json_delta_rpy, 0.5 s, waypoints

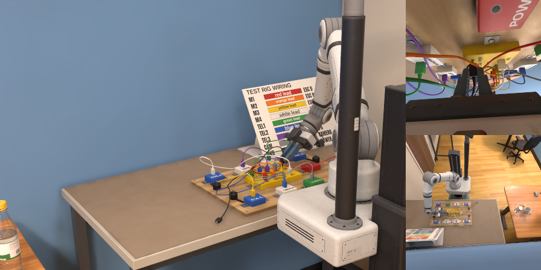R 490 -64 887, -6 76 -65, -100 -7 1, 14. Base. Camera -1082 1056 1576, 85 -43 -29, -46 -89 -3

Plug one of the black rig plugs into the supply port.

{"arm": {"position": {"x": 0.1, "y": -0.6, "z": -7.9}, "rotation": {"roll": 0.0, "pitch": 0.0, "yaw": 0.5}, "grip": 0.00}, "base": {"forward": 0.1, "left": 0.0, "turn_left": 0.0}}
